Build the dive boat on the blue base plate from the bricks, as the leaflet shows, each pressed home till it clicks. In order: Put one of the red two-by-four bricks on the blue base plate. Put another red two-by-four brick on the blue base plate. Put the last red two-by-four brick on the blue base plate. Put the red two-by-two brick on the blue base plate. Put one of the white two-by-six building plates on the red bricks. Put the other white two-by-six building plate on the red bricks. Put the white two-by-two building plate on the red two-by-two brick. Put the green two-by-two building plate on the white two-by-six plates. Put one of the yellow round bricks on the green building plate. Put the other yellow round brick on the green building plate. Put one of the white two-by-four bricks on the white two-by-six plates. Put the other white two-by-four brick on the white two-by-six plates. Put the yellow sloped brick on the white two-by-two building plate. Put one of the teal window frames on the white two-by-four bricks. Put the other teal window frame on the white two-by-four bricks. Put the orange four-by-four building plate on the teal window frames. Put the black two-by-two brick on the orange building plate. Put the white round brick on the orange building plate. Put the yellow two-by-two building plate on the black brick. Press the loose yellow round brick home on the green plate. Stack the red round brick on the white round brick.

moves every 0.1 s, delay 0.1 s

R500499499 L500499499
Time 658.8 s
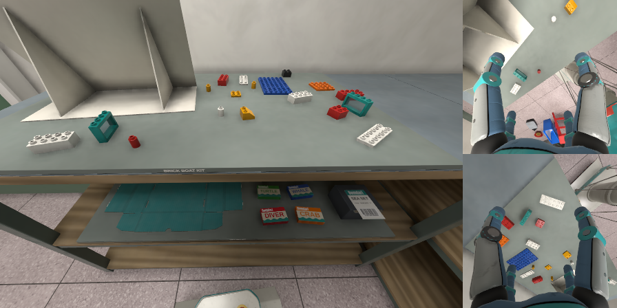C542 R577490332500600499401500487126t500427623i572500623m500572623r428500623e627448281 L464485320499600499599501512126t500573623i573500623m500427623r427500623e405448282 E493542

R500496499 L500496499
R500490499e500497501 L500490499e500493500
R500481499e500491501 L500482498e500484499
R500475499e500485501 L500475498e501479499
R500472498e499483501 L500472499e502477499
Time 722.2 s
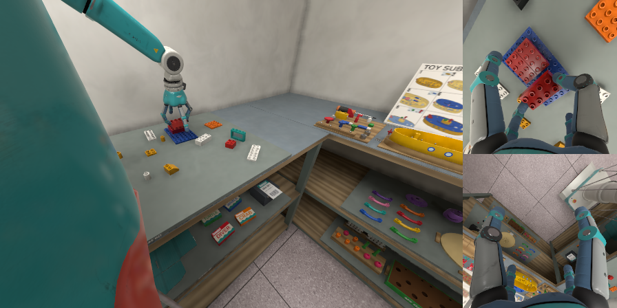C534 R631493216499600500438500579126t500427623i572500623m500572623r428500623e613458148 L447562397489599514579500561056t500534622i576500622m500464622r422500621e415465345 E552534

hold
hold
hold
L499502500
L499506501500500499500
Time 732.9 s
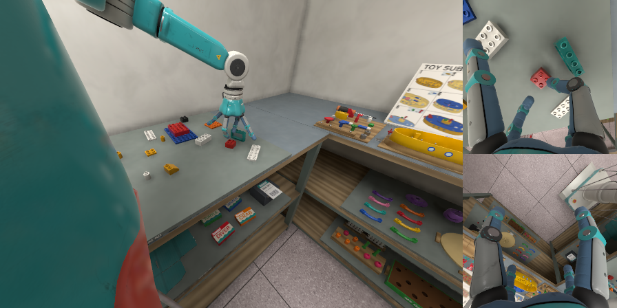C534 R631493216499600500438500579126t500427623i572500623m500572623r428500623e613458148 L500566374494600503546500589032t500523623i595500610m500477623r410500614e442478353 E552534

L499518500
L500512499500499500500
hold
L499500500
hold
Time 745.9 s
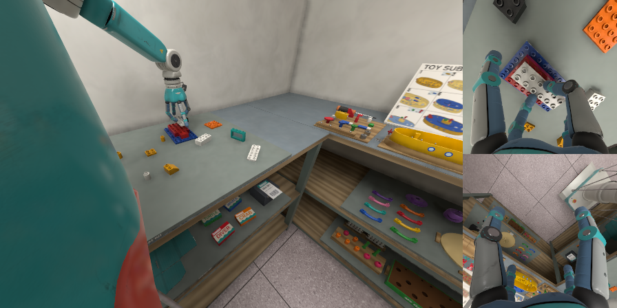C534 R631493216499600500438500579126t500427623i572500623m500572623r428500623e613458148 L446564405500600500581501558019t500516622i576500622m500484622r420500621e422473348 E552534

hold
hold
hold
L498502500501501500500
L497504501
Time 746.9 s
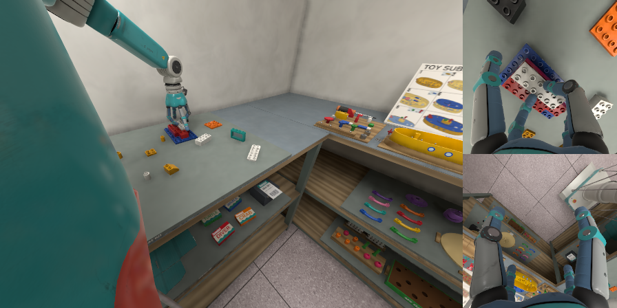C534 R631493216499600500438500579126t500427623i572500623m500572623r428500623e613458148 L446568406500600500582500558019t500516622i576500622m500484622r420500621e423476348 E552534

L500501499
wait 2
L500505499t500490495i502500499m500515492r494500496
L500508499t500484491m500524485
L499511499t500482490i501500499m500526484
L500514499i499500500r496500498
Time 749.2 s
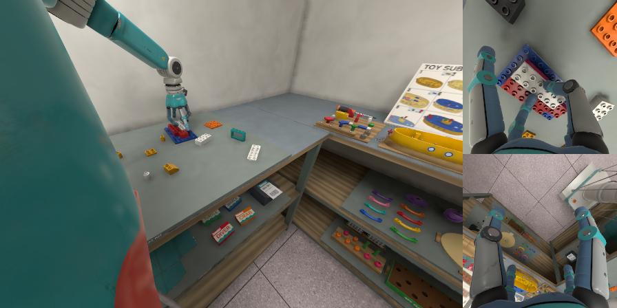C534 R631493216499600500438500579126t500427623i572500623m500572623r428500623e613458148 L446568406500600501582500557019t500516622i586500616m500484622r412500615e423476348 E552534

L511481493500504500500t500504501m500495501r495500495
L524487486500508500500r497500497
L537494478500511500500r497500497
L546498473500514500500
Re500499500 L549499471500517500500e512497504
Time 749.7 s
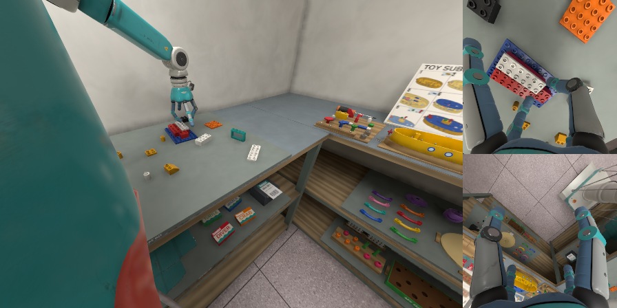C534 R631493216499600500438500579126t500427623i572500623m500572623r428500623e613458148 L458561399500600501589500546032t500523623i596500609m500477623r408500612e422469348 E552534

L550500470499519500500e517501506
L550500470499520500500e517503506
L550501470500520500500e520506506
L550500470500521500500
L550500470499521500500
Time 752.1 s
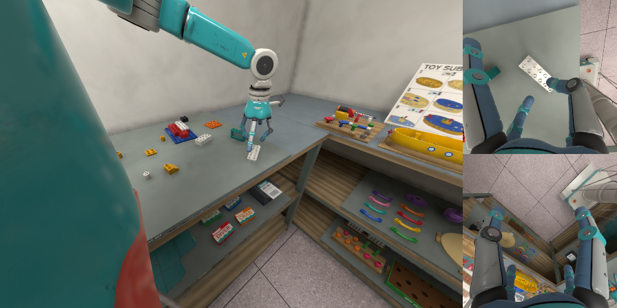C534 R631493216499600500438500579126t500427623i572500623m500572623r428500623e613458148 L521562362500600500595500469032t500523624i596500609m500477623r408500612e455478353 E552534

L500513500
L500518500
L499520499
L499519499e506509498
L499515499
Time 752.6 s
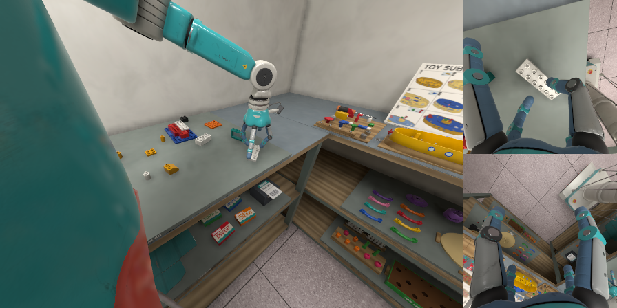C534 R631493216499600500438500579126t500427623i572500623m500572623r428500623e613458148 L521571362500600500595500469032t500523624i596500609m500477623r408500612e457484352 E552534

L500508500
hold
hold
hold
L500499500
Lt500495500m500505500
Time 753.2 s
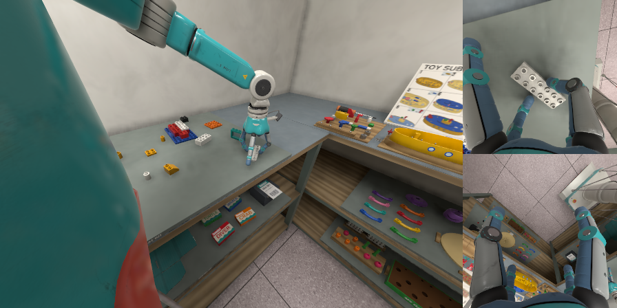C534 R631493216499600500438500579126t500427623i572500623m500572623r428500623e613458148 L521575362500600500595500469032t500523624i596500609m500477623r408500612e458485352 E552534

Lt500494500
L499498499t500494500m500506500
Lt500498500m500506500
Lt500496498m500505498
Lt500491496i498500502m500511495r499500499
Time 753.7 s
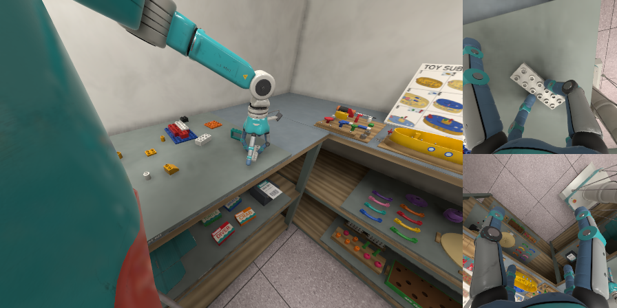C534 R631493216499600500438500579126t500427623i572500623m500572623r428500623e613458148 L521574362500600500595500469021t500517624i596500609m500483624r408500612e458485352 E552534

Lt500491496i495500504m500512494r502500501
Lr504500503
Li495500504r504500503
Li495500504r502500502
Li495500504r501500501
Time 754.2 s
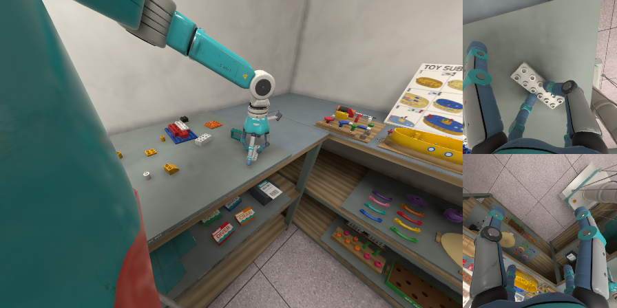C534 R631493216499600500438500579126t500427623i572500623m500572623r428500623e613458148 L521574362500600500595500469018t500515623i590500613m500484623r415500617e458485352 E552534

L500494499i494500504
L499487500i494500504
L495478503500497499500i494500503
L488473505500495499500i494500503r501500500
L478474509500492500500i494500503
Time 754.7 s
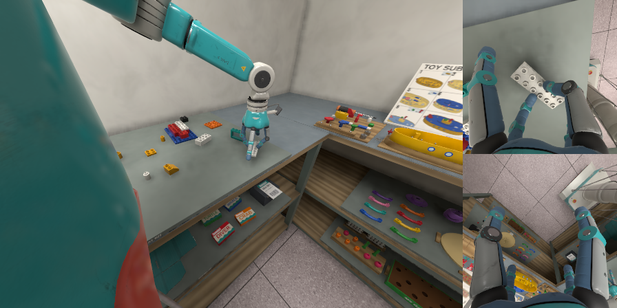C534 R631493216499600500438500579126t500427623i572500623m500572623r428500623e613458148 L519567363501600500596499472018t500515623i581500619m500484623r415500617e454480353 E552534

L468479514500490500500
L458485519500488500500i496500502
L451489523500485500500
L447494525500483500500
L446497525500482500500
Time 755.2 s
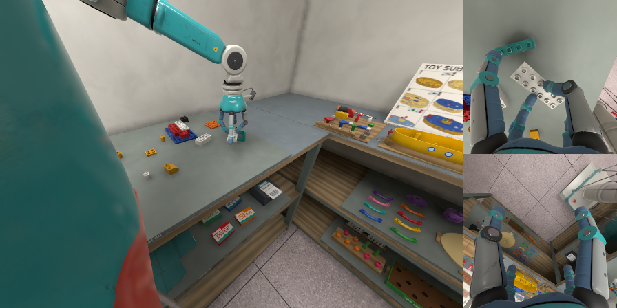C534 R631493216499600500438500579126t500427623i572500623m500572623r428500623e613458148 L497560374500600500600500497018t500515623i576500621m500484623r419500620e436472352 E552534

L446498525500481500500
L446498525500481500500
L446498525500481500500
L446498525500481500500
L446499525500482500500
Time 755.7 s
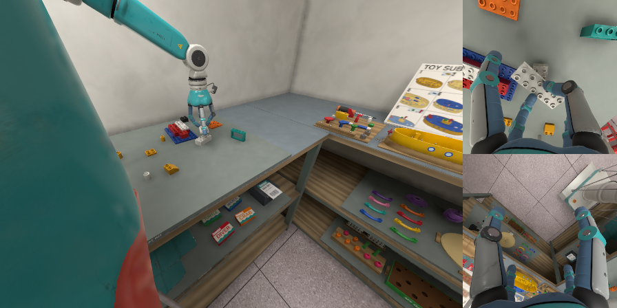C534 R631493216499600500438500579126t500427623i572500623m500572623r428500623e613458148 L471560386500600500596500528018t500515623i576500621m500484623r419500620e423468349 E552534

L446499524500483500500
L448498523500485500500
L452498522501487500500
L461501518501490500500e497501499
L472504513500494500500
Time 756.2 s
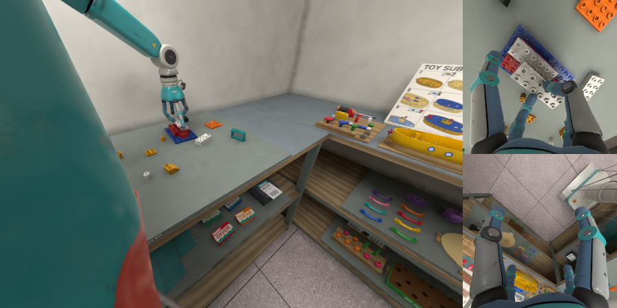C534 R631493216499600500438500579126t500427623i572500623m500572623r428500623e613458148 L444560399501600501584499554018t500515623i576500621m500484623r419500620e415466345 E552534

L486507507500497500500
L495510501
L499507499
hold
hold
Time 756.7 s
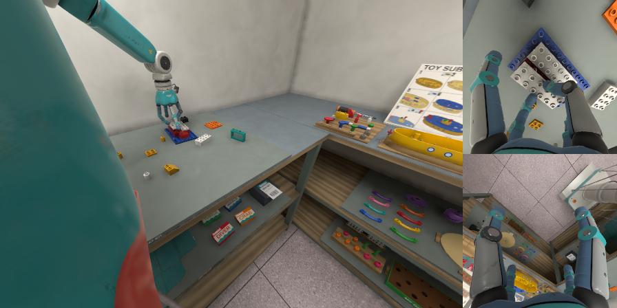C534 R631494216499600500438500579126t500427623i572500623m500572623r428500623e613458148 L439564401501600500582499558018t500515623i576500621m500484623r419500620e416469346 E552534

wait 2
L500501501500500501500
L501504501499501501500
L501506500
L501506500
hold
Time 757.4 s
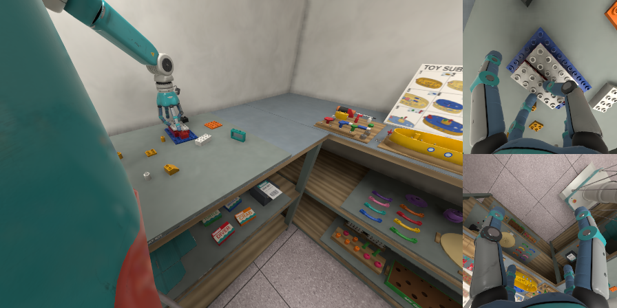C534 R631494216499600500438500579126t500427623i572500623m500572623r428500623e613458147 L439567401500600499582501557018t500515623i576500621m500484623r419500620e418471346 E552534

hold
hold
L499500500500500501500
L499500500499501501500
L500501500
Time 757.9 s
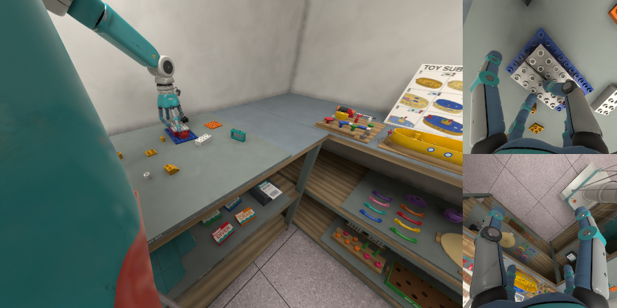C534 R631494216499600500438500579126t500427623i572500623m500572623r428500623e613458148 L439567402499600499582502557018t500515623i576500621m500484623r419500620e418472347 E552534

L500501500500500500500
L500501499
L499501499
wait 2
L499504499t500488494i502500499m500518491r495500497
L499507499t500481489m500526483
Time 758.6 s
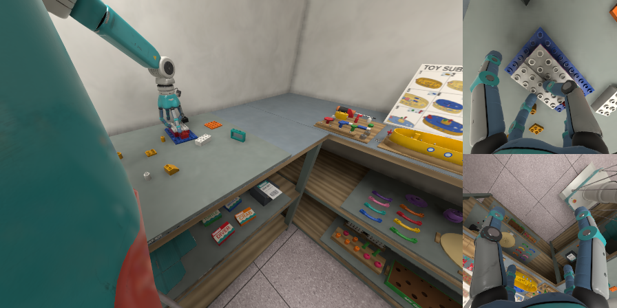C534 R631494216499600500438500579126t500427623i572500623m500572623r428500623e613458148 L439568402499600499582502557018t500515623i576500621m500484623r419500620e418473347 E552534

L499510499t500480488i501500500m500528481
L499513499i499500501
L499516499
L499519499i498500501
hold
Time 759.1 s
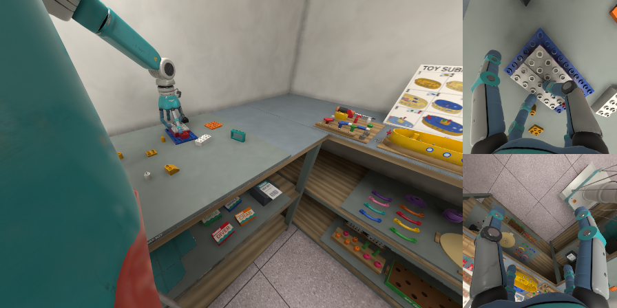C534 R631494216499600500438500579126t500427623i572500623m500572623r428500623e613458148 L439569403499600500582501557018t500514622i577500622m500483623r415500617e419474348 E552534

hold
hold
L498514498
L498513498498500501500
L499513499496500505500
L499513499494500508500
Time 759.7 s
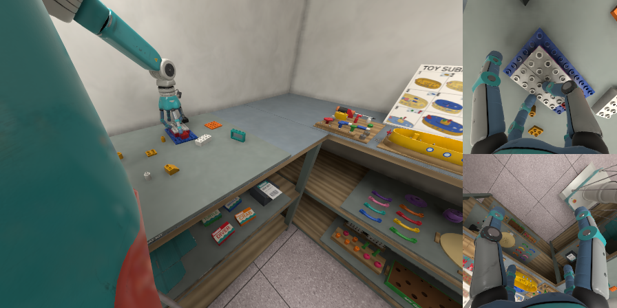C534 R631494216499600500438500579126t500427623i572500623m500572623r428500623e613458148 L439569403498600499582502557018t500514622i576500622m500482623r415500617e419474348 E552534

L499513498495500506500
L497514498
hold
L496514497
L496514497501500497500
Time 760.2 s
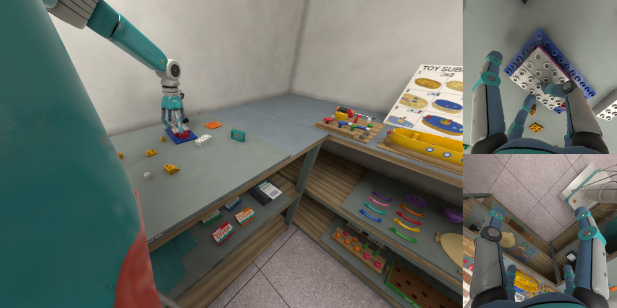C534 R631494216499600500438500579126t500427623i572500623m500572623r428500623e613458148 L440569403492600495582509557018t500512620i576500622m500481624r415500617e423476349 E552534

L495514496504501493500
L495514496505501491500
L496514497505500492500
L497515498504500494500
hold
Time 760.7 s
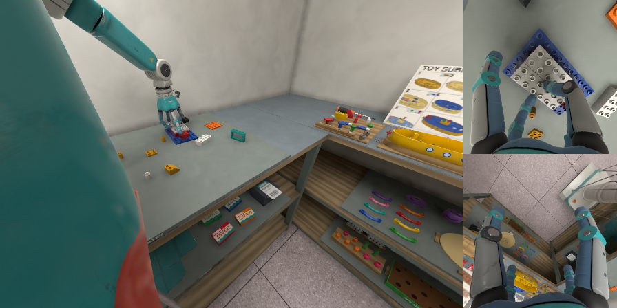C534 R631494216499600500438500579126t500427623i572500623m500572623r428500623e613458148 L439569402506600505582493557019t500516623i576500622m500484621r415500617e416472346 E552534

L499515500500501498500
L500515500
L500515500499500500500
hold
hold
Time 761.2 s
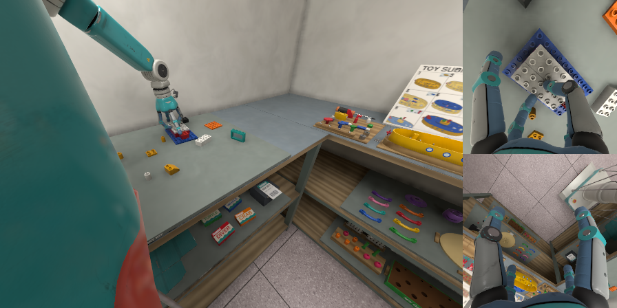C534 R631494216499600500438500579126t500427623i572500623m500572623r428500623e613458148 L439570402507600506582491557019t500516623i576500622m500484621r415500617e415472346 E552534

L500510500497501502500
L500506500496500505500
L500502500495500506500
L499498499496500506500m500527484r501500500
L498497498497500504500t500485492i505500497m500521488r498500498
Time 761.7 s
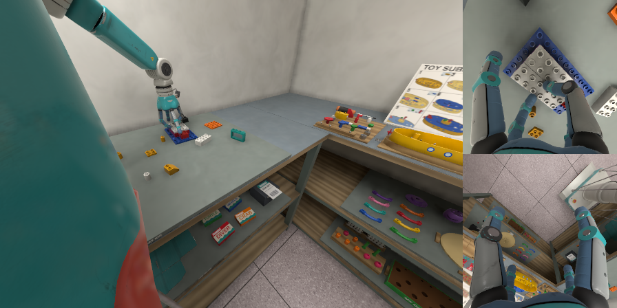C534 R631494216499600500438500579126t500427623i572500623m500572623r428500623e613458147 L439569402500600500582500557018t500515622i576500622m500483623r415500618e418473346 E552534

Lt500496498i512500493m500508496r492500494
Lt500504501i515500490m500499500r488500491
Lt500505501i512500492m500497500r491500493
Lt500506501i509500494m500496500
L500499500m500497500r498500498
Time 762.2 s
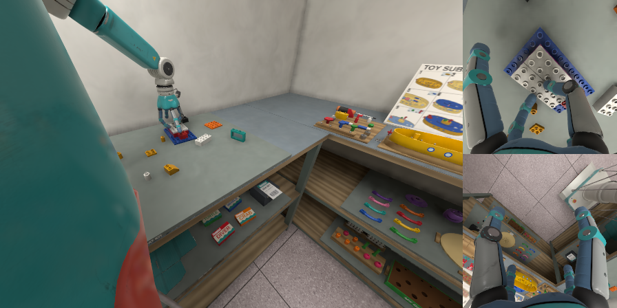C534 R631494216499600500438500579126t500427623i572500623m500572623r428500623e613458148 L438569401498600499582502557021t500517623i590500613m500482623r405500610e418473347 E552534

Li504500497
Li503500498
L500496500
L500493500
L500492500
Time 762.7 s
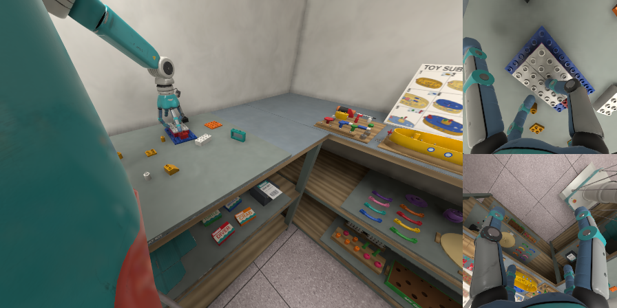C534 R631494216499600500438500579126t500427623i572500623m500572623r428500623e613458147 L439567401499600499582502557027t500521623i595500609m500480623r404500609e418472346 E552534

L500493499t500499500
L500495499
Li502500498
hold
hold
L503500498496501505500t500495500i501500499m500504500
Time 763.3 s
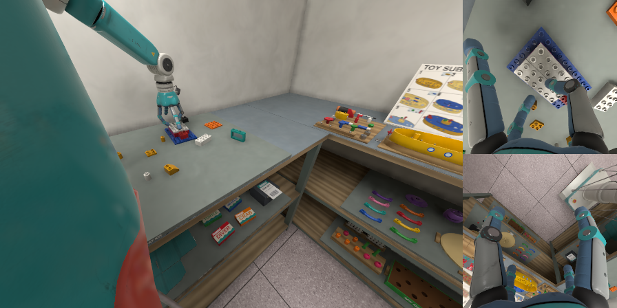C534 R631494216499600500438500579126t500427623i572500623m500572623r428500623e613458147 L439566401499600499582502557026t500520623i595500610m500480623r404500609e417471346 E552534

L506501497493501508500
L506501498495501506500t500494500m500504500
L501500499498500503500t500495500m500505500
Lt500495500i502500498
Lt500495500m500505500
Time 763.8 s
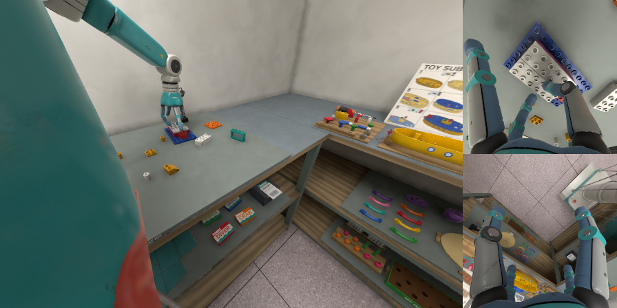C534 R631494216499600500438500579126t500427623i572500623m500572623r428500623e613458147 L440566400490599492582513555014t500513623i594500610m500485623r404500609e422474348 E552534

Lt500495500m500505500
Lt500495500m500505500
Lt500494500m500505500
Lm500505500
L500501499m500505500
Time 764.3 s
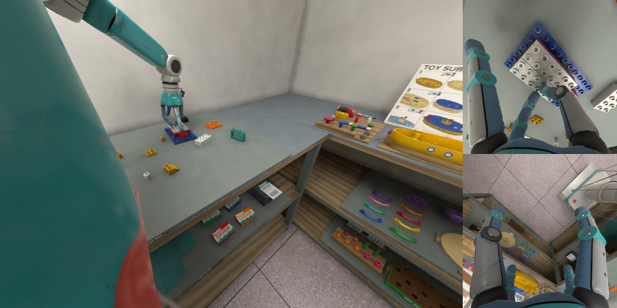C534 R631494216499600500438500579126t500427623i572500623m500572623r428500623e613458147 L440566400490599492582513555001t500506624i594500611m500491623r404500609e422474348 E552534

L500505499t500498499m500503499
L499508500t500494497i501500499m500507496r501500501
L499510499t500492495i499500501m500512492r505500504
L497512498t500491495i496500503m500515491
L497515498i494500504r505500504
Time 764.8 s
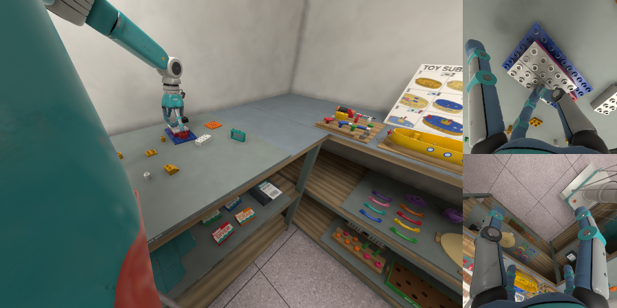C534 R631494216499600500438500579126t500427623i572500623m500572623r428500623e613458148 L441568401490599493582512556000t500501622i593500612m500493623r406500611e423476349 E552534

L499514499i494500504r505500504
L499513499500501499500i494500504r505500504
L498509499503501494500i494500504r506500504
L497502499506501490500i494500503r506500504
L498496499505500492500i494500503r506500504
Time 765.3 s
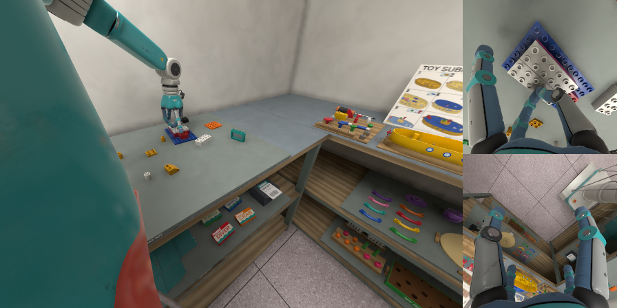C534 R631494216499600500438500579126t500427623i572500623m500572623r428500623e613458148 L440568401493600494583509556000t500501622i585500617m500494622r413500616e421475348 E552534

L499491500i495500503r506500503
L500490500i495500503r505500503
Lr504500502
Lr504500502
Li499500500r503500501
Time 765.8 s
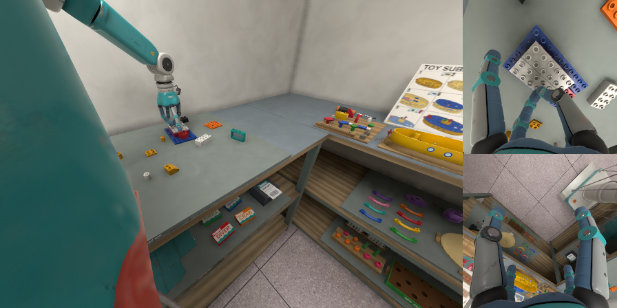C534 R631494216499600500438500579126t500427623i572500623m500572623r428500623e613458148 L440565400500600499583500556000t500502623i577500621m500493623r420500620e416470346 E552534

L499499501
L496499506498500503500i499500500r502500501
L492500512496500505500t500497498i498500501m500506497r502500501
L490502515496500506500t500498498i503500498m500505497r497500499
L491503514496500506500t500498498i507500497r494500497
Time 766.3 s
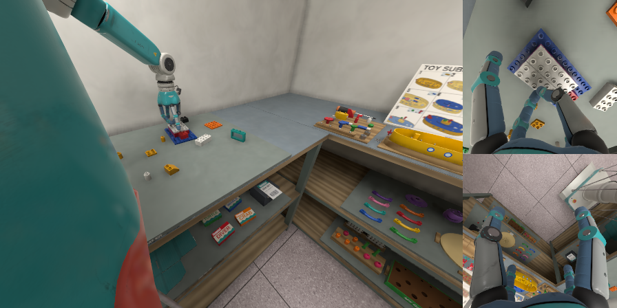C534 R631494216499600500438500579126t500427623i572500623m500572623r428500623e613458148 L438565403497600496583505556000t500502623i575500622m500493623r424500622e419473347 E552534

L495504508t500498498i509500496r492500496
L498505502499500502500i507500496r493500496
L498507499i504500497
L499509499r497500498
L499512499t500497498i503500498m500506497r497500498
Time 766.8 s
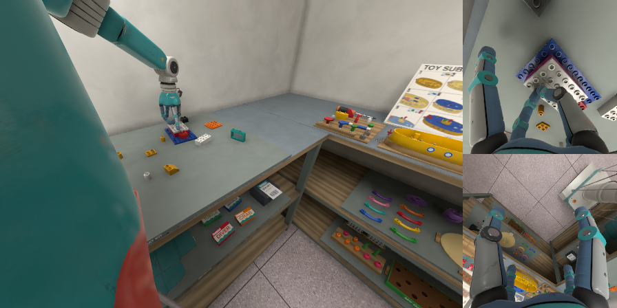C534 R631494216499600500438500579126t500427623i572500623m500572623r428500623e613458148 L436568407491599492582512555000t500503622i584500617m500494622r416500617e426481349 E552534

L500514500t500494496i500500501m500511494r501500500
L500515500t500492496i496500503m500513494r504500502
L500514500500501499500r506500503
L499508500503501494500i498500501r505500503
L498502499506501490500i498500501r505500503
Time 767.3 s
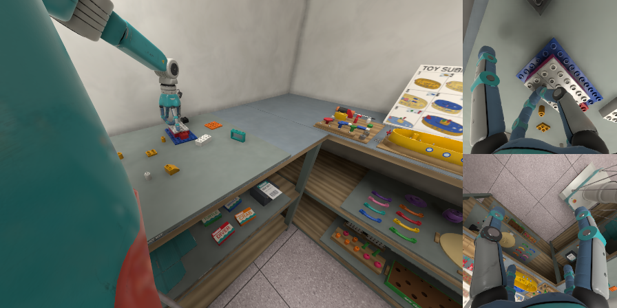C534 R631494216499600500438500579126t500427623i572500623m500572623r428500623e613458148 L436568408492599493583511555000t500502622i582500619m500494621r419500619e424480350 E552534

L499496500505500492500t500492495i498500501m500513494r505500502
L500491500t500491495i497500502r504500502
L500491500501500499500i497500501m500514493
Li498500501m500514492
L499498499
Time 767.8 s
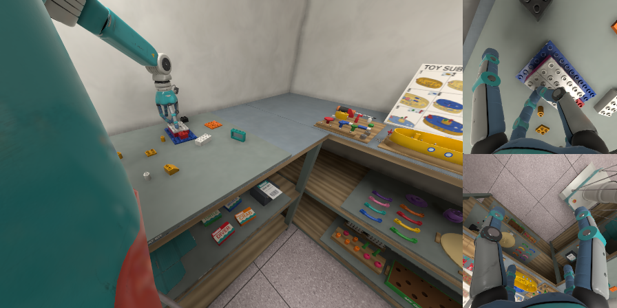C534 R631494216499600500438500579126t500427623i572500623m500572623r428500623e613458148 L436566407501600499583500556000t500502623i579500621m500494623r424500622e419475347 E552534

Li498500501
L500499499
L503499496498500503500
L505499494496500506500t500493497i497500501m500510495r503500501
L507500494495500507500t500497498i500500499m500504497r499500499
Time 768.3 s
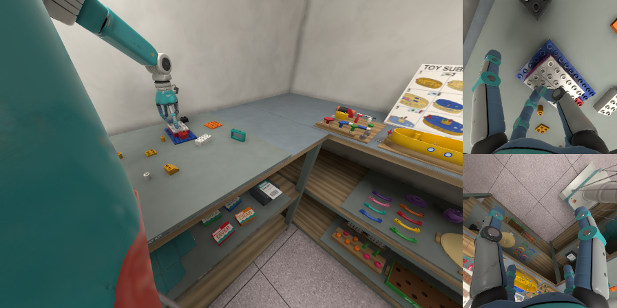C534 R631494216499600500438500579126t500427623i572500623m500572623r428500623e613458148 L436566406499600498583502556000t500503623i577500621m500494623r424500622e420475347 E552534

L506501494495500507500t500498498i504500498r494500497
L503503496i507500496r491500496
L501505498499500502500i508500496r492500496
L499507499m500504498r494500497
L499509499i504500498
